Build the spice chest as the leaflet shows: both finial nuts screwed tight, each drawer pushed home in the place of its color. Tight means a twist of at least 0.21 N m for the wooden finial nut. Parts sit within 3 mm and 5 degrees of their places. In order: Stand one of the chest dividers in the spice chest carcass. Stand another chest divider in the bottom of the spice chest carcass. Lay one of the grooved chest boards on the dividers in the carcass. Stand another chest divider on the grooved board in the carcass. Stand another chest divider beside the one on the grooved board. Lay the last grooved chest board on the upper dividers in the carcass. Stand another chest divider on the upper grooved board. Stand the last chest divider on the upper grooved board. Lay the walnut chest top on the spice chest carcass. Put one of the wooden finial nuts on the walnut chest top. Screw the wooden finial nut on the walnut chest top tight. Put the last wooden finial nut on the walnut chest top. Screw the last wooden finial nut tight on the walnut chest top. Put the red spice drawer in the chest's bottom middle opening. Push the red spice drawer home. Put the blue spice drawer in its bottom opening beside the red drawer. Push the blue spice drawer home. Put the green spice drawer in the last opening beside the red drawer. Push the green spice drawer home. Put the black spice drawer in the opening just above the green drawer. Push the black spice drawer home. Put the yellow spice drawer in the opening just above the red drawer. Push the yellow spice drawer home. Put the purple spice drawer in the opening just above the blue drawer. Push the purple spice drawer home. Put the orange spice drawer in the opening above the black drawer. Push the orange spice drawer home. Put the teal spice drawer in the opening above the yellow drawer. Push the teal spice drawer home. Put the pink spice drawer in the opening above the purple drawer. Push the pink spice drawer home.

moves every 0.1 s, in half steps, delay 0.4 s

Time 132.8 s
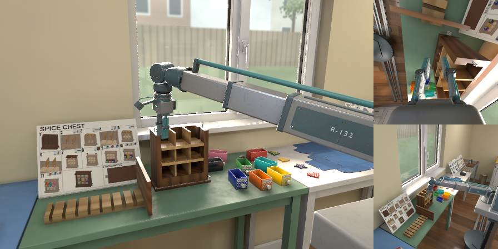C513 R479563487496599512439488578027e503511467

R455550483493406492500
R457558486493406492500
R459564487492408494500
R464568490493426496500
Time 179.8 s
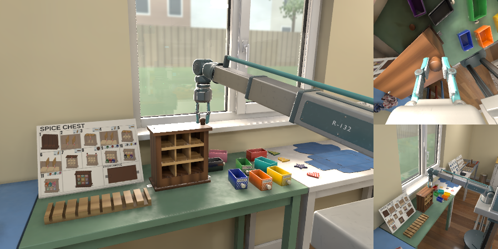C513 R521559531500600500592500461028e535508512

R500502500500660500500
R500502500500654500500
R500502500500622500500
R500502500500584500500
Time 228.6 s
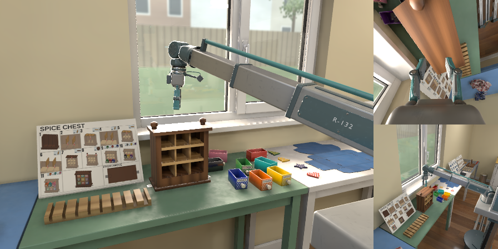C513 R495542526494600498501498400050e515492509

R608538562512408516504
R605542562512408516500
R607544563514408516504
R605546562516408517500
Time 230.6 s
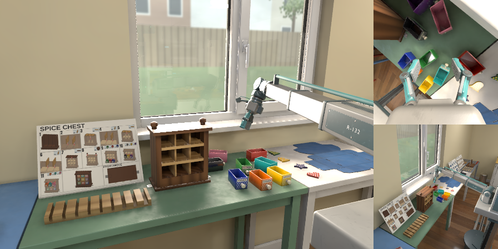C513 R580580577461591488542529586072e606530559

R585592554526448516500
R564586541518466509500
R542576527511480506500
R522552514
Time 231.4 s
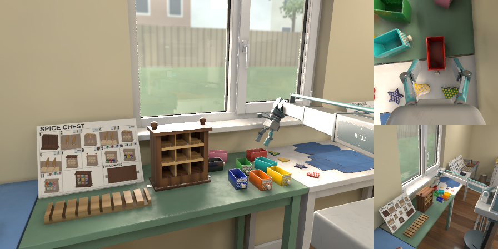C513 R607606594452587485471501596072e634555578

hold
hold
R498520499
R498540499
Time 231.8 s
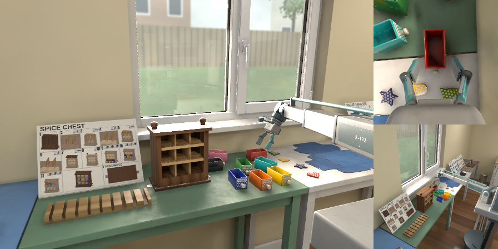C513 R608610595452587485470500595072e635559579

R497558496
R499558497
R499542497
hold
hold
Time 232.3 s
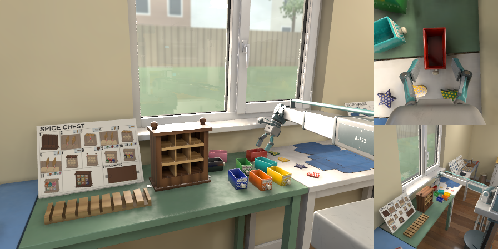C513 R608613595452587485470500595072e635561579

R500502500500502500460
R500500500500502500460
R500500500500500500460
hold
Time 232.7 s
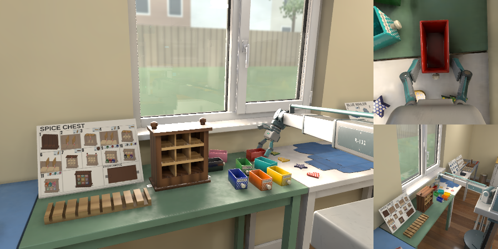C513 R608620594452587485470500595072e635568578

hold
hold
hold
R500500500500500500460
R500500500500500500460
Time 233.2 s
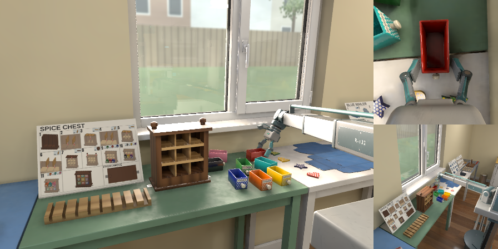C513 R608620594452587485470500595072e635568578

R500500500500500500490
R500500500500500500490
R500500500500500500490
hold
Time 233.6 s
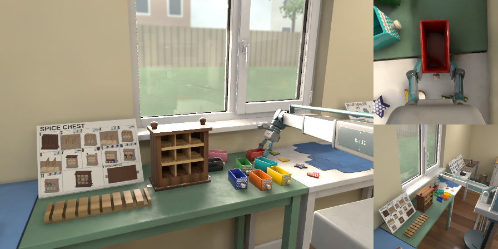C513 R608620594452587485470500595054e635568578

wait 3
R496474498500502500500
R494446494
R478422482502506501500
R464416465502512501500
R442426438500522500500
R429438412500532500500
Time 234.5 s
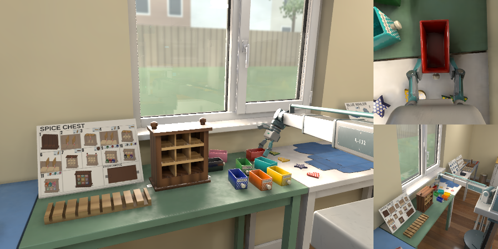C513 R608619594452587485470500596054e635568578

R421454393499540502500
R420464383499546502500
R422474377499548502500
R423480376500550500500
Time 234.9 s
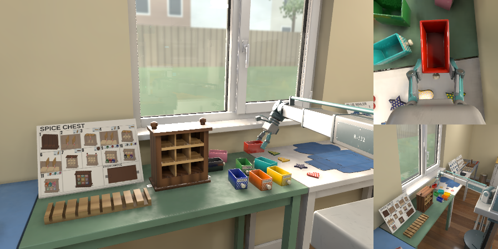C513 R602606588452587489478500598054e631556571

R427484373500550500500
R428486371501550503500
R428488371501550503500
R428490371501550503500
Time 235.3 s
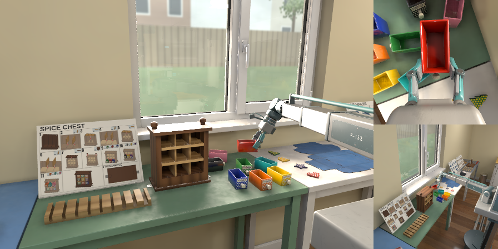C513 R589600569450587502503500600054e620551547

R428490371499550502500
R428492371499550502500
R427494373499550502500
R425496372500550500500
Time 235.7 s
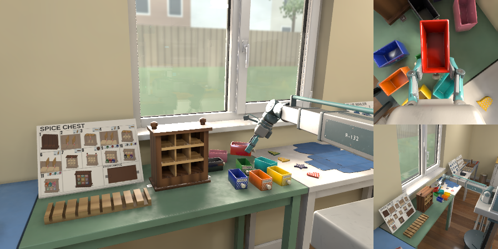C513 R577598549453587516532500595054e610549518

R423498376500550500500
R421500376499550502500
R418502377501550503500
R414504380501548503500
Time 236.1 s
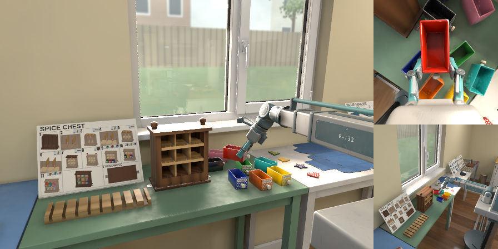C513 R565597528459587529557500582054e598548491

R410508384499548502500
R405510389499546502500
R399514396499540502500
R390518403499530502500
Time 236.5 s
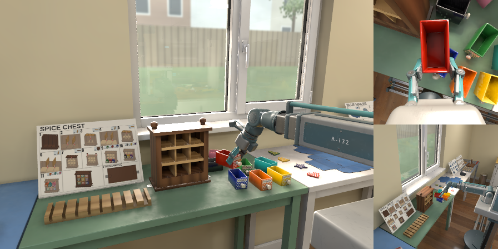C513 R552598508469587539578500563054e584548467

R381524421499520502500
R375530441
R380532470
R394530498
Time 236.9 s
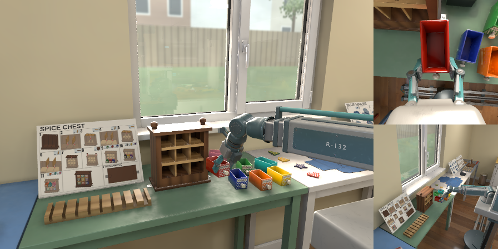C513 R536599490479587546591500542054e568549448

R422522527
R448514543
R470506539
R487502525
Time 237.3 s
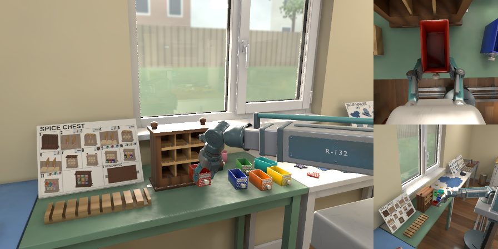C513 R517604481482587547594500535054e549553439

R494500511
hold
R499498502503502499500
hold
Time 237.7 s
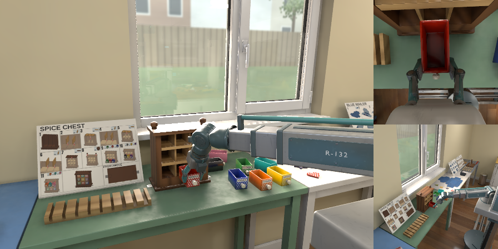C513 R508607487482587546593501536054e539555445

hold
hold
hold
R500500509
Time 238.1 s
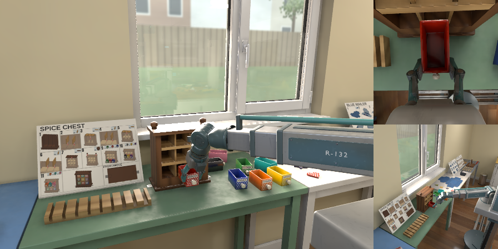C513 R507607487482587547594500535054e538556446

R497500519
R493500526
R490500531
R487498538
R482498547
R479498557
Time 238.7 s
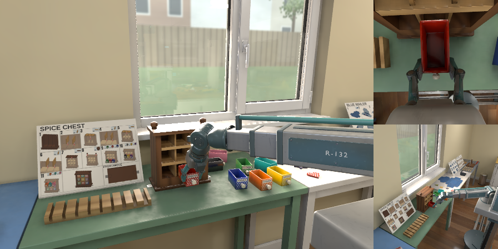C513 R507607489483586547594500535054e537556447

R477500560
R479500561
R480502555
R487500538
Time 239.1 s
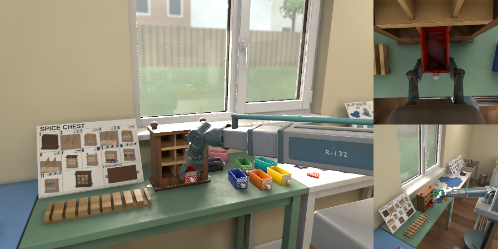C513 R505607494483587547594500535054e535556452

hold
hold
hold
hold
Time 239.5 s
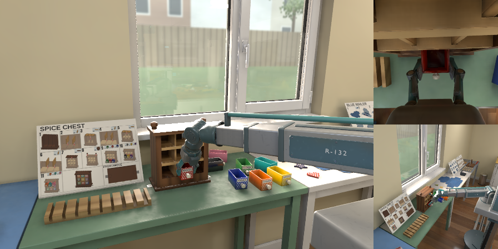C513 R502607504483587547594500535054e531556461

R500500500500500500513
hold
hold
hold
hold
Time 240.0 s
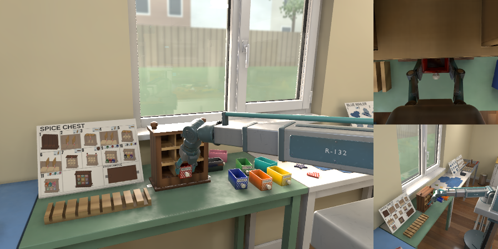C513 R501607507483586547594500535054e530556464

hold
R503500490502500501500
R509500475505500503500
R515500458512500504500
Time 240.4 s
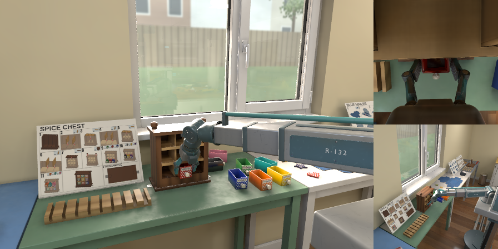C513 R501607507483587547594500535067e530556464

R520500449513500505500
R517502455512500504500
R511506470
R506508485
hold
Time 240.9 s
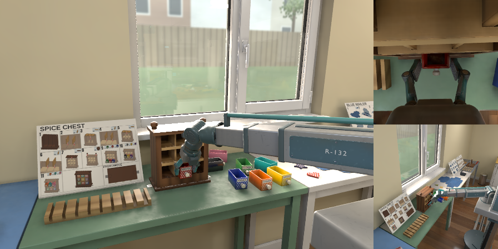C513 R502607504482585549594500535067e531557460

hold
hold
R500500500500500500462
hold
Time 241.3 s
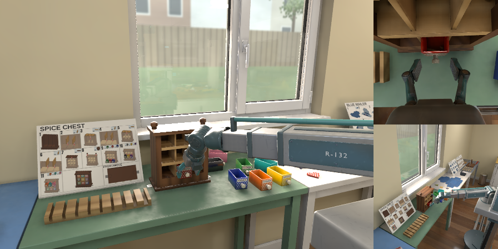C513 R504608498480582553594500535067e535559452

hold
hold
hold
hold
hold
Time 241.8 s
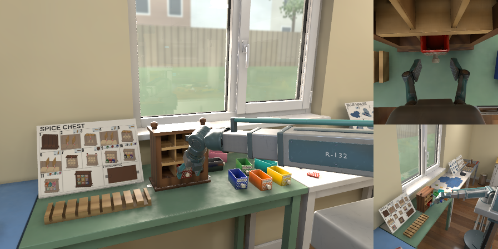C513 R504608498480582554594500535064e535559452

hold
R496500507
R491500522
R485500537
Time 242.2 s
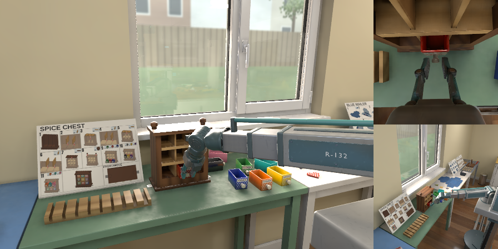C513 R504608498480582554594500535029e535559452

R483500545
R485500542
R488500535
R492500523
hold
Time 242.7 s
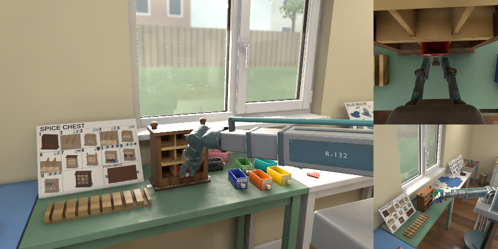C513 R503608501480582553594500535029e534559454

hold
R506492485
R516484465
R531474446
